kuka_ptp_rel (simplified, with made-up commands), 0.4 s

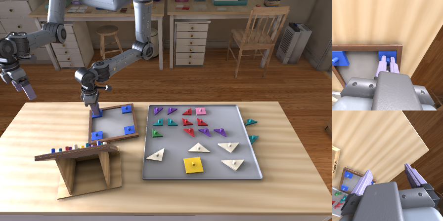R joints 35 -10 -20 74 10 -110 22, 581 -50 209, 0 0 -100, -16 -99 0, 94. L joints -1 0 -12 98 -4 -97 -45, 417 157 41, 0 0 -100, -88 -48 0, 12. Torso joints 644. Camera 952 838 788, -64 -34 -69, -45 89 -1

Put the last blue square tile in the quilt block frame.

L: PTP_REL {A1 0.04, A2 0.03, A3 -0.52, A4 -0.29, A5 0.10, A6 0.22, A7 0.44}
L: GRIP(26.7)
